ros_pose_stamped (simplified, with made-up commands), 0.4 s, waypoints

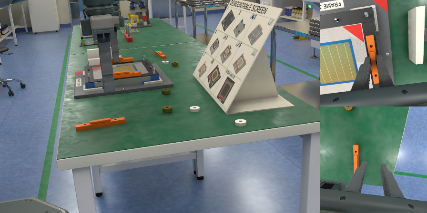R 480 -451 129, 0 0 -100, 0 -100 0, 37. L 541 161 60, 0 0 -100, 0 100 0, 17. Base. Camera 449 -1375 385, 15 93 -33, 98 -19 -7
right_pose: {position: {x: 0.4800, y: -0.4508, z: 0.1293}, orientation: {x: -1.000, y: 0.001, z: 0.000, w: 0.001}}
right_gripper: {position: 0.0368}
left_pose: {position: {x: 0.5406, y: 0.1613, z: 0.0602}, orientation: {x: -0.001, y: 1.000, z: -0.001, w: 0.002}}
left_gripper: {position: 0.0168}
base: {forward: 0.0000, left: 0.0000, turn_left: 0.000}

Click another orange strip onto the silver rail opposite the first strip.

right_pose: {position: {x: 0.4800, y: -0.4507, z: 0.1295}, orientation: {x: -1.000, y: 0.001, z: -0.001, w: 0.001}}
left_pose: {position: {x: 0.5404, y: 0.1611, z: 0.0506}, orientation: {x: -0.002, y: 1.000, z: -0.001, w: 0.002}}
left_gripper: {position: 0.0000}
